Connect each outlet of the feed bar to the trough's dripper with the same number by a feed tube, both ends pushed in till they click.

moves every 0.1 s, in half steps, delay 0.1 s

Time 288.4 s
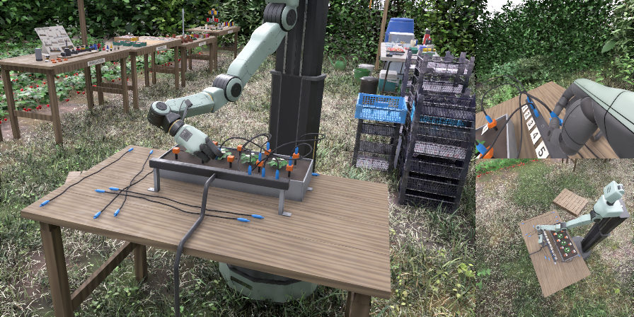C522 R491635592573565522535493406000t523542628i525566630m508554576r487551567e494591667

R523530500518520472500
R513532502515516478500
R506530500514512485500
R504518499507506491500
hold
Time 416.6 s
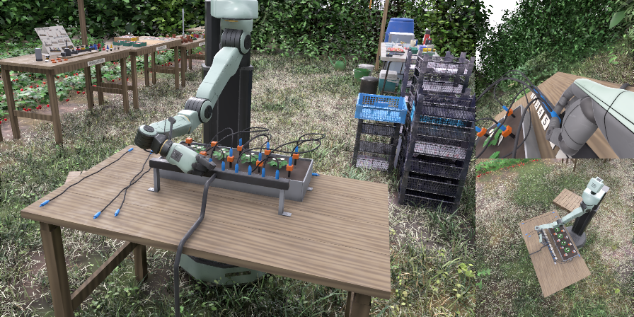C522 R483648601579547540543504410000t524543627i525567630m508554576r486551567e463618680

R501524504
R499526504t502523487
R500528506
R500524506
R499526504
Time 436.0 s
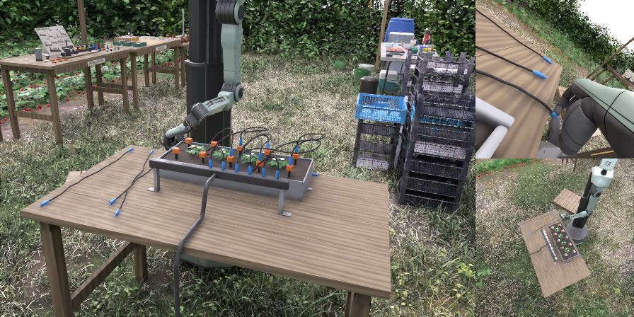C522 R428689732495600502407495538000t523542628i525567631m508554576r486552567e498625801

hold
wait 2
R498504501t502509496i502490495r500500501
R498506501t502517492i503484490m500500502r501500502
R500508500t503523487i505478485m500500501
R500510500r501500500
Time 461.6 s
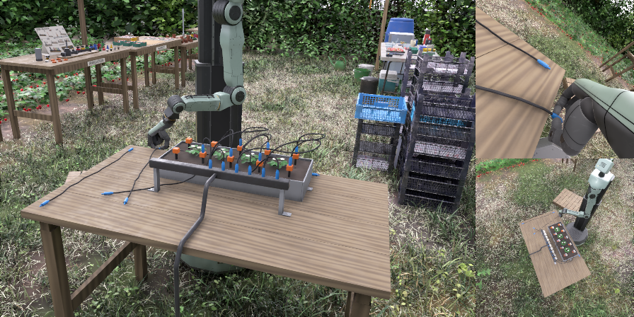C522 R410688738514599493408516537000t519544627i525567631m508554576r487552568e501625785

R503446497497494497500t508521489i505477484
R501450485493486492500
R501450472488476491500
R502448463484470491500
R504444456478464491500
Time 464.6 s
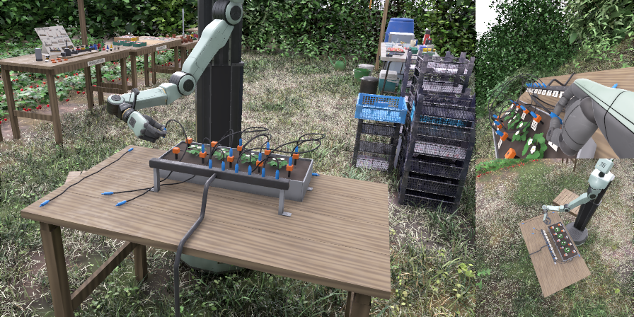C522 R433638656590541514512507401000t522543627i525566631m508554576r487552568e439601734

R504532492494490500500
R501522497
R500508500498498501500
R500502500
hold
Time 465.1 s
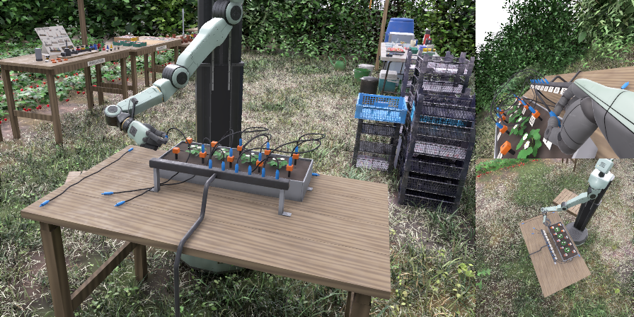C522 R434645655590540519520503402000t526543629i525566630m508554576r487552568e433592726

hold
hold
Rt501523487i505478484
hold
hold
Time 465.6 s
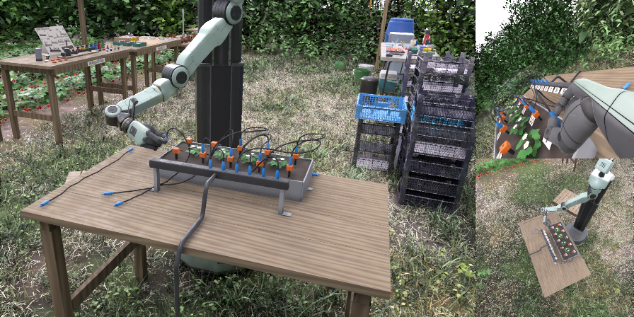C522 R434645655589540519520503402000t526543629i525566630m508554576r487552568e433592726

hold
hold
R516498498497504499500
R532498499497510497500
R541504502496512495500
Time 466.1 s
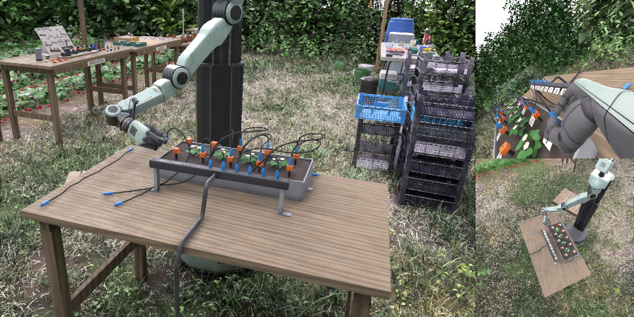C522 R435645654590540517518502402000t526543629i525566630m508554576r487552568e435595728

R545510501494512494500
R538514499494510496500
R517512500
R503506501
R500504500499500498500
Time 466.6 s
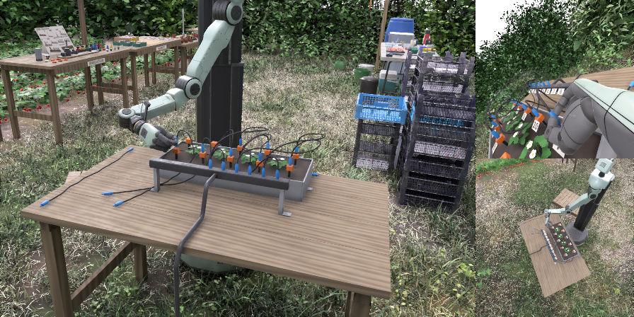C522 R444647654592538508509498400000t526543629i525566630m508554576r487552568e447607736

hold
R500500500t500522488
hold
hold
hold
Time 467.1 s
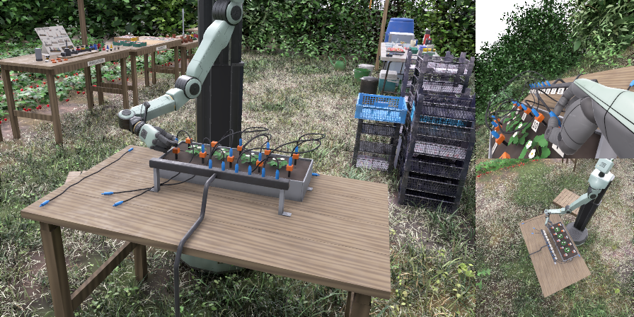C522 R444647654592538508509497400000t525543629i525566630m508554576r487552568e446607736

hold
hold
hold
hold
hold
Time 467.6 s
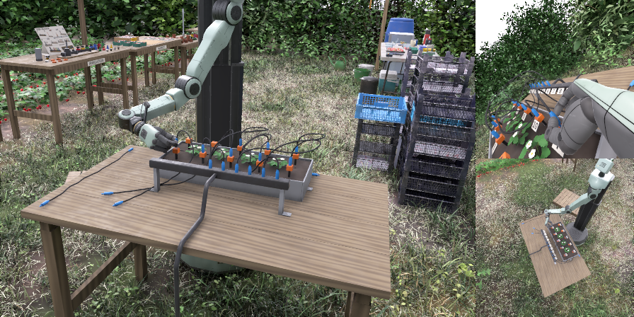C522 R444647654592538508509497400000t525543629i525566630m508554576r487552568e446607736

R503502501
R503504501
R503508501
R501510502
R500510500t500522487
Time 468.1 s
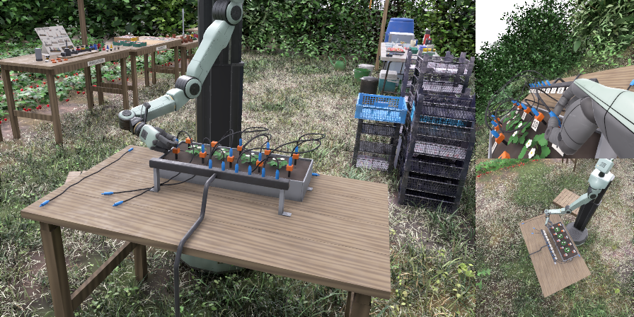C522 R444648654592538508509497400000t525543629i525566630m508554576r487552568e446607736

R500508500
hold
hold
R499510503t499523487i505477483
R496512506
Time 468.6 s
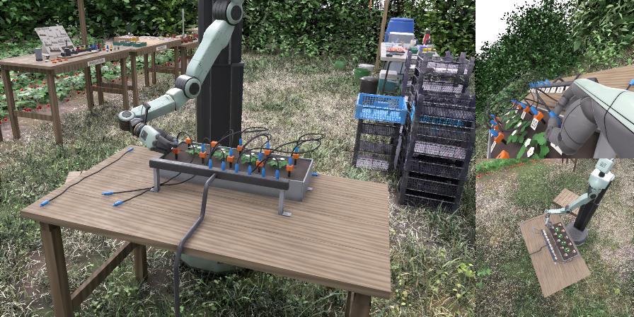C522 R444649654592538508509497400000t526543629i525566630m508554576r487552568e446606736

R496514506
R498516505
hold
R499514503t501524485i505477484
hold
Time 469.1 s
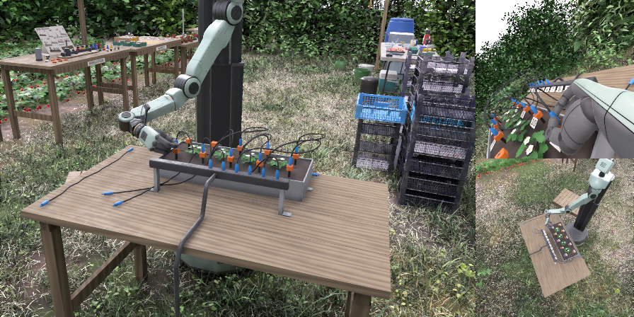C522 R444650655592538508510497401000t525543629i525566630m508554576r487552568e445606735

hold
R499504503
R498500501
R498496501
R498492501
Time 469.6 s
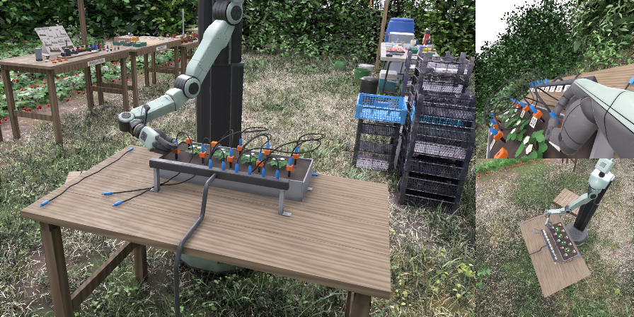C522 R444650655592538508509497400000t525543629i525566631m508554576r487552568e445606736

R500492500
hold
hold
R497500499
R499508498
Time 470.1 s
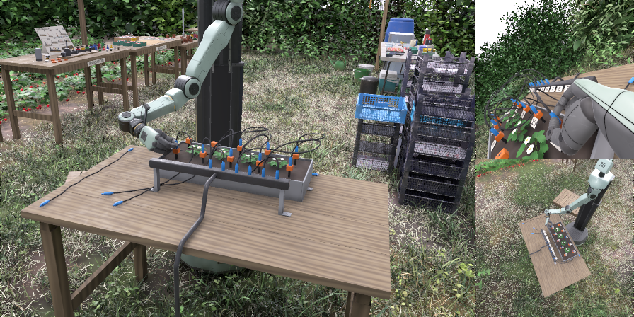C522 R444650655592537508509498400000t523543629i525566631m508554576r487552568e446606736

R502514499
R502516499
R497516499
R493516498
R496514499
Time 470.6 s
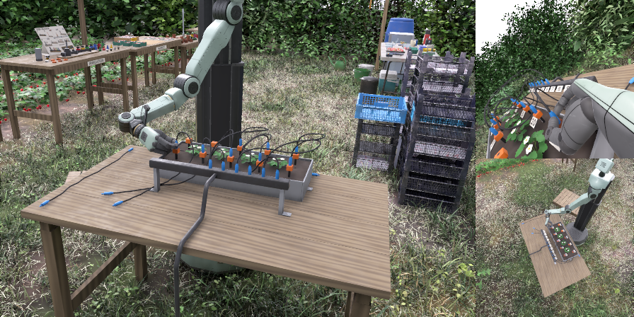C522 R444650655592537508510497401000t525543629i525566631m508554576r487552568e445605735

hold
R501506502
R501502502t500519489i504482488
R500498500t500507497i501493497
R500498500t501500500i500499500
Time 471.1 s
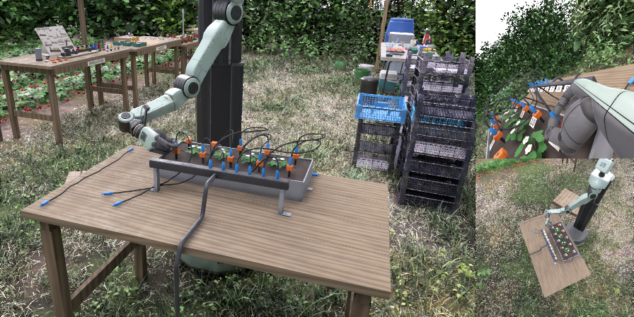C522 R443650655592538508509497400000t525543629i525566631m508554576r487552568e445606735

Rt501500500i500501500
R503500501t501499499
R500500500i500501499
R496500499t501497499i500502499
R485496499t500494500i499509499m500499504r500498503
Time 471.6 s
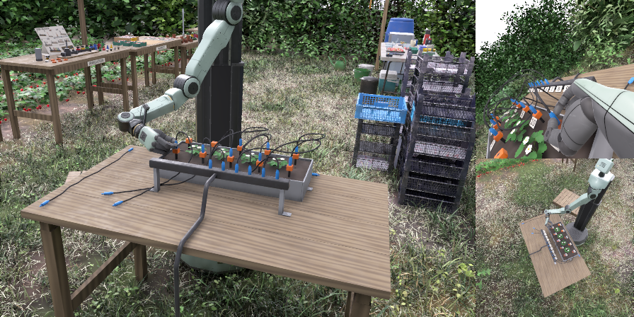C522 R443650655592538508509497400002t526540629i524568631m508554576r487552568e445606735

R477492500t498498500i499504500m500499507r500498506
R465488497t497498500i499504500m500499509r500499506
R456482496t498498500i500503500m500500507r500499506
R456474496t499498500m500500503r500499505
R463470496t499500500i500501500m500500503r500499504
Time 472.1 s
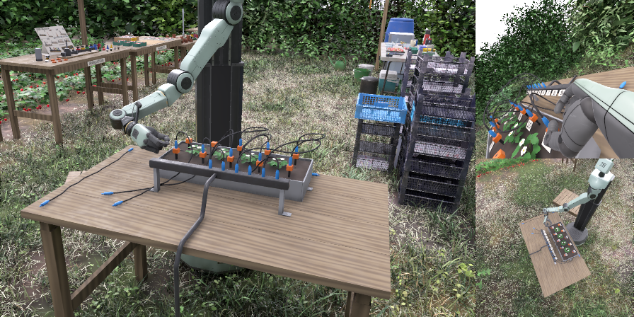C522 R435647654592537508509497400009t523536629i524576631m508552586r487550575e438599732

R478480499m500500503r500499503
R494494500
hold
hold
R498500501
hold
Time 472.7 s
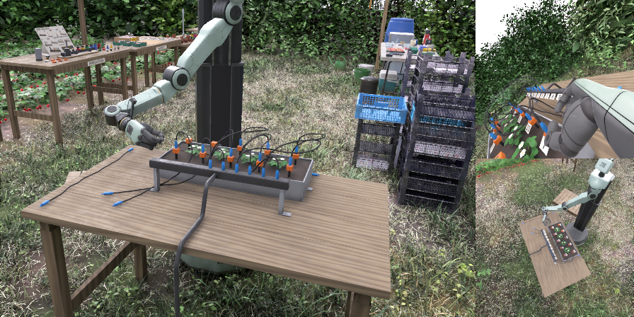C522 R430643654592538508509497400010t522536629i524577631m508553589r487548580e434595730

R501500502 B502500498
R503500501 B509500493
B520500485
B530499477
R500504494 B539499469
